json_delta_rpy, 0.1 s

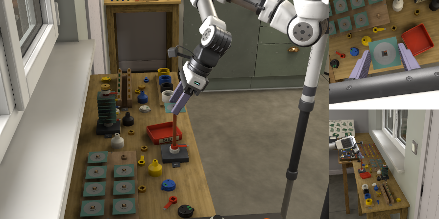R 679 178 181, 49 0 -87, 0 -100 0, 57. Base. Camera 795 1219 737, -7 -87 -48, -100 8 0

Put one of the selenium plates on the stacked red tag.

{"arm": {"position": {"x": 0.4, "y": 0.1, "z": -6.0}, "grip": 0.43}}
